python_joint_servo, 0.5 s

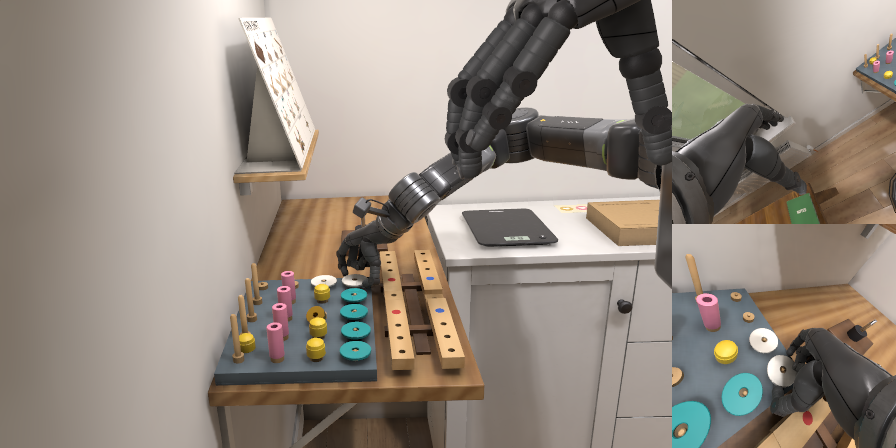R joints 89 59 -99 105 -137 73 -68, 547 -335 30, 20 16 -97, 64 -77 0, 35, tips 15 13 112, 15 81 113, 6 44 74, -10 40 66, -21 39 59. L joints 11 127 32 102 121 -80 30, 366 329 442, 0 0 -100, -100 0 0, 96, tips 15 12 123, 21 -106 124, 4 -106 125, -13 -107 122, -28 -104 102. Torso joints 262. Base. Camera 472 685 526, 10 -93 -34, -100 -8 -5
right.servo_j([1.549, 1.036, -1.728, 1.830, -2.386, 1.274, -1.181])
right.gripper.move(0.035)
right.move_thumb(0.015, 0.013, 0.112)
right.move_index(0.015, 0.081, 0.113)
right.move_middle(0.006, 0.044, 0.074)
right.move_ring(-0.010, 0.040, 0.066)
right.move_little(-0.021, 0.039, 0.059)
left.servo_j([0.185, 2.225, 0.563, 1.784, 2.104, -1.402, 0.516])
left.gripper.move(0.096)
left.move_thumb(0.015, 0.012, 0.123)
left.move_index(0.021, -0.106, 0.124)
left.move_middle(0.004, -0.106, 0.125)
left.move_ring(-0.013, -0.107, 0.122)
left.move_little(-0.028, -0.104, 0.102)
torso.move(0.262)
base.move(0.000, 0.000, 0.000)

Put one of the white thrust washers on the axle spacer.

right.servo_j([1.540, 1.034, -1.726, 1.828, -2.393, 1.270, -1.177])
right.gripper.move(0.025)
right.move_thumb(0.016, 0.021, 0.106)
right.move_index(0.016, 0.074, 0.107)
right.move_middle(0.006, 0.044, 0.073)
right.move_ring(-0.010, 0.040, 0.065)
left.servo_j([0.186, 2.226, 0.564, 1.782, 2.105, -1.404, 0.515])
